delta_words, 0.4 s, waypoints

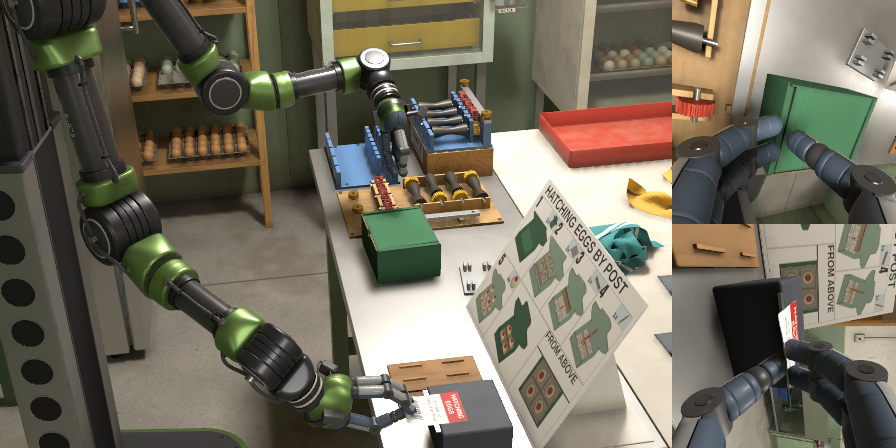R 64 967 1152, 96 26 11, 25 -97 3, 0, tips 0 -5 145, 12 8 146, -12 8 147. L 101 898 1855, 13 91 -40, 28 -42 -86, 4, tips 0 11 146, 12 -10 147, -12 -9 147. Base. Camera 1051, -2 48 87, 100 4 0

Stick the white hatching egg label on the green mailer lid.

R left 19 up 42 near 2 tipleft 1t500509495i500493497m500492497 L right 0 tipaway 0 close 1t500500500i500500500m500500500 B500500500
